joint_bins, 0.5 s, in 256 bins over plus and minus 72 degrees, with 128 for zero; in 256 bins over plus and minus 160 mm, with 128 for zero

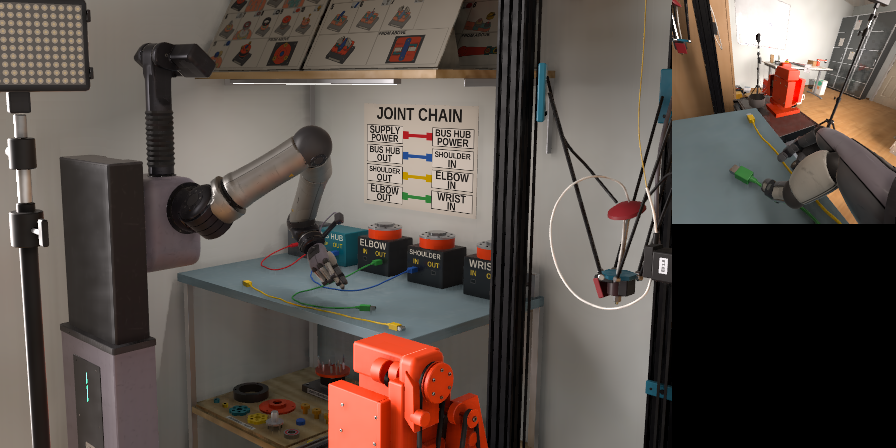R joints 141 42 19 133 90 96 46, 337 -320 924, 38 -52 -77, -81 -59 0, 16, tips 12 19 104, 13 60 105, 5 37 62, -8 34 55. Torso joints 734. Base. Camera -1001 -1725 1401, 67 72 -17, 73 -68 0

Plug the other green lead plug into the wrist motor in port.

129 129 127 128 128 128 129 51 128 128 128 128 128 128 128 128 128 128 128 128 128 128 128 128
